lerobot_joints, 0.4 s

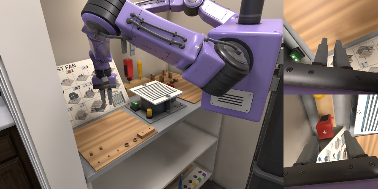R joints 122 9 39 52 -7 -97 -23, 643 -147 271, 1 2 -100, -97 23 -1, 59. L joints 125 26 38 94 -37 -68 9, 535 173 133, 0 0 -100, 80 59 0, 18. Torso joints 803. Base. Camera -16 702 522, 51 -74 -44, -84 -55 -5
{"right_j1.pos": 122.4, "right_j2.pos": 8.5, "right_j3.pos": 39.5, "right_j4.pos": 51.6, "right_j5.pos": -7.2, "right_j6.pos": -96.7, "right_j7.pos": -23.3, "right_grip.pos": 63, "left_j1.pos": 125.0, "left_j2.pos": 25.7, "left_j3.pos": 38.0, "left_j4.pos": 94.0, "left_j5.pos": -37.1, "left_j6.pos": -68.4, "left_j7.pos": 8.9, "left_grip.pos": 19, "t1.pos": 803.0, "forward.pos": 0.0, "left.pos": 0.0, "turn_left.pos": 0.0}

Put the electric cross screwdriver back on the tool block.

{"right_j1.pos": 138.9, "right_j2.pos": 15.7, "right_j3.pos": 38.7, "right_j4.pos": 83.1, "right_j5.pos": -11.5, "right_j6.pos": -85.1, "right_j7.pos": -15.7, "right_grip.pos": 63, "left_j1.pos": 124.9, "left_j2.pos": 25.6, "left_j3.pos": 38.0, "left_j4.pos": 93.8, "left_j5.pos": -37.1, "left_j6.pos": -68.4, "left_j7.pos": 8.8, "left_grip.pos": 19, "t1.pos": 803.2, "forward.pos": 0.0, "left.pos": 0.0, "turn_left.pos": 0.0}
